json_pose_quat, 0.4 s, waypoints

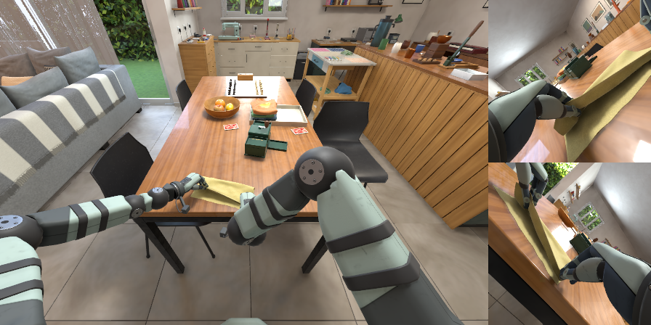R 522 -1 775, 44 2 -90, 90 6 44, 0, tips 10 35 105, 15 40 105, 3 41 106, -11 39 102. L 611 166 776, 37 -39 -85, -77 39 -51, 0, tips 13 -34 106, 18 -43 106, 5 -39 106, -11 -38 103. Base. Head 0 42. Camera 138 2 1339, 74 0 -67, 0 -100 0
{"right": {"position": [0.522, -0.001, 0.775], "rotation": [0.156, 0.667, 0.710, 0.162], "gripper": 0.000, "thumb": [0.010, 0.035, 0.105], "index": [0.015, 0.040, 0.105], "middle": [0.003, 0.041, 0.106], "ring": [-0.011, 0.039, 0.102]}, "left": {"position": [0.611, 0.166, 0.776], "rotation": [0.063, -0.482, 0.831, -0.271], "gripper": 0.000, "thumb": [0.013, -0.034, 0.106], "index": [0.018, -0.043, 0.106], "middle": [0.005, -0.039, 0.106], "ring": [-0.011, -0.038, 0.103]}, "base": [0.000, 0.000, 0.000], "head": [0.001, 0.733]}

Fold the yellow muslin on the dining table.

{"right": {"position": [0.520, 0.000, 0.773], "rotation": [0.153, 0.652, 0.723, 0.169], "thumb": [0.014, 0.054, 0.099], "index": [0.017, 0.031, 0.101], "middle": [0.004, 0.036, 0.103]}, "left": {"position": [0.609, 0.166, 0.774], "rotation": [0.067, -0.480, 0.829, -0.279], "thumb": [0.014, -0.056, 0.098], "index": [0.017, -0.032, 0.101], "middle": [0.004, -0.034, 0.103]}, "head": [0.001, 0.734]}
